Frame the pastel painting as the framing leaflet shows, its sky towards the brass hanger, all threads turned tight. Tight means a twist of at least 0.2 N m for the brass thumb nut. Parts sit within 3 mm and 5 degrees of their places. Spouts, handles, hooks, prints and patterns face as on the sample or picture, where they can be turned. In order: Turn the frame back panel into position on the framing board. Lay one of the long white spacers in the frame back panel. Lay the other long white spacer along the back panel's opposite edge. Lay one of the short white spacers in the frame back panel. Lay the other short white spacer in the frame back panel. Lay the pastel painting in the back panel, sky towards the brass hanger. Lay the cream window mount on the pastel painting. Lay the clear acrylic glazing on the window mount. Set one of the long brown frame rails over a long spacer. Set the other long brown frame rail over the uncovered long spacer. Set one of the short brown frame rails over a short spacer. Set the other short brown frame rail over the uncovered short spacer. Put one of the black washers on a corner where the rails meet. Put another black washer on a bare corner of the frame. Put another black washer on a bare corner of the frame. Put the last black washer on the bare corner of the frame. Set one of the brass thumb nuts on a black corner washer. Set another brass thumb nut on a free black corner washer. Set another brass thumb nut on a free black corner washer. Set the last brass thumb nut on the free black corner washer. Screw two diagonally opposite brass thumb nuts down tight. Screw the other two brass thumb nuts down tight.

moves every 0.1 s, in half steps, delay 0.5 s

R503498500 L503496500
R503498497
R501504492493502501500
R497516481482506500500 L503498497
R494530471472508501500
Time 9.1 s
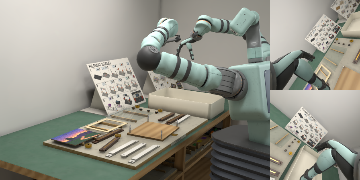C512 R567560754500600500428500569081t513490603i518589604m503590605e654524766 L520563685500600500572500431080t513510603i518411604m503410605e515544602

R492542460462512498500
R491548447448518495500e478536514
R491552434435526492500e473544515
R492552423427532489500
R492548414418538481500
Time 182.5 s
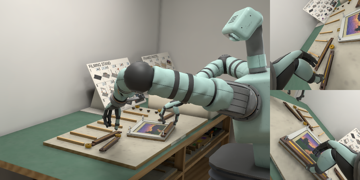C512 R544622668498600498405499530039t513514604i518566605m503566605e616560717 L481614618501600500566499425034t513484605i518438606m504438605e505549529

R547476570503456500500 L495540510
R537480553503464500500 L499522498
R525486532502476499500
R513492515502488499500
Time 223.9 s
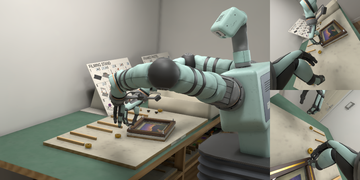C512 R499623654500600500406500466011t513528604i518551605m504552605e568562717 L488608608500600500517500402041t513488604i518434605m503433605e523545522

R501504502
hold
R502498499
R503498497
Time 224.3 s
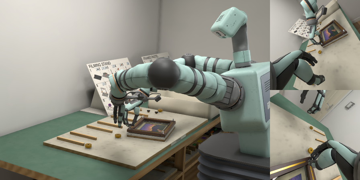C512 R499623654500600500406500466011t513528604i518551605m504552605e568562717 L488608608500600500517500402041t513488604i518434605m503433605e523545522

R506498498
R506498500
R505498503
hold
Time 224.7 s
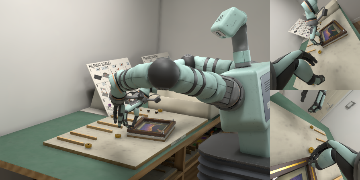C512 R499625654500600500406500466011t513528604i518551605m504552605e568563717 L488608608500600500517500402041t513488604i518434605m503433605e523545522

R503496503
R501498502
hold
R503498500
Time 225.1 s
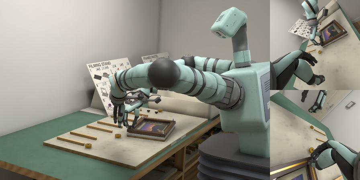C512 R500625654500600500406500466010t513528604i518551605m504552606e568563717 L488608608500600500517500402041t513488604i518434605m503433605e523545522

hold
hold
Rt500506498i499495498m500496498
hold
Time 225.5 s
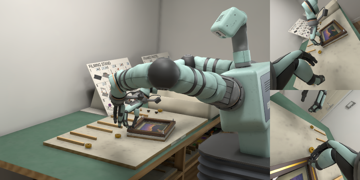C512 R499625654500600500406500466010t513528604i518551605m504552606e568563717 L488608608500600500517500402041t513488604i518434605m503433605e523545522

hold
R504500502t500504499i500498499m500498499
Rt500501500i501500500m500500501
R503500500t500499500i500501500m500501500
